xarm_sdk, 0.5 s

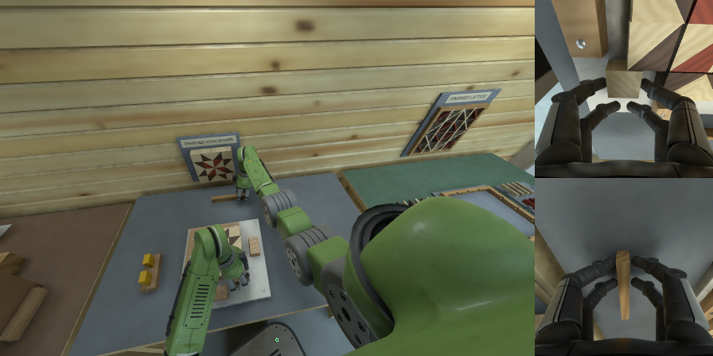R 681 -225 26, 7 19 -98, -93 37 0, 21, tips 18 -18 146, 18 19 146, -18 18 147, -18 -17 146. L 333 -73 55, -7 -20 -98, 94 -34 0, 43, tips 18 29 147, 18 -30 147, -18 -12 142, -18 12 142. Base. Camera 105 -42 727, 62 -36 -70, -50 -86 0
right.set_servo_cartesian([680.7, -224.6, 26.3, 179.7, 11.8, -111.5])
right.set_gripper_position(142)
right.move_thumb(18.4, -18.4, 146.3)
right.move_index(18.4, 18.6, 146.4)
right.move_middle(-18.4, 18.3, 146.7)
right.move_ring(-18.4, -17.2, 146.3)
left.set_servo_cartesian([333.3, -72.9, 55.4, -180.0, 12.0, 70.0])
left.set_gripper_position(289)
left.move_thumb(18.4, 28.5, 146.8)
left.move_index(18.4, -30.4, 146.7)
left.move_middle(-18.4, -12.3, 142.3)
left.move_ring(-18.4, 12.3, 142.2)
base.move(0.0, 0.0, 0.0)

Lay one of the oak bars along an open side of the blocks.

right.set_servo_cartesian([680.8, -225.5, 26.9, 179.8, 11.8, -111.5])
right.set_gripper_position(0)
right.move_thumb(18.4, -6.9, 142.5)
right.move_index(18.4, 2.4, 140.6)
right.move_middle(-18.4, 0.0, 140.1)
right.move_ring(-18.4, -0.8, 140.7)
left.set_servo_cartesian([331.7, -72.2, 58.6, -190.1, 11.8, 67.9])
left.set_gripper_position(383)
left.move_thumb(18.4, 34.9, 146.8)
left.move_index(18.4, -37.2, 146.7)
left.move_middle(-18.4, -33.2, 146.2)
left.move_ring(-18.4, 33.2, 146.1)
